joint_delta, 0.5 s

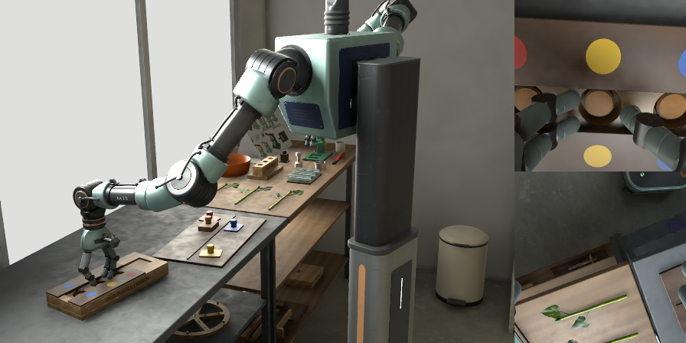R joints -28 119 129 -87 50 135, 366 -365 294, 0 0 -100, 0 100 0, 126, tips 0 -75 146, 12 74 147, -12 74 147. L joints 14 35 64 34 -82 -97, 460 514 56, 0 0 -100, -14 99 -1, 32, tips 0 25 146, 12 -24 147, -12 -24 147. Torso joints 855. Base. Camera -871 1300 770, 66 -70 -27, -73 -68 -2

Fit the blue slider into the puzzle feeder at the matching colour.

R501498500499502500500i500500500m500500500 L467524598525448604492t500497499i500503499m500502499 B500500500
